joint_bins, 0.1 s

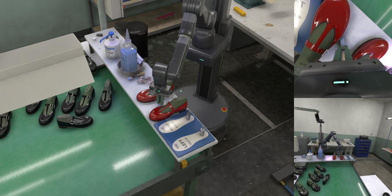R joints -12 60 62 0 60 0, 678 63 30, -4 -1 -100, 20 -98 0, 9. Torso joints 497. Base. Camera 1737 716 1243, -59 -42 -69, -57 82 -1

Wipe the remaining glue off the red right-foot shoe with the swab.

127 128 129 128 127 129 0 128 128 128 128
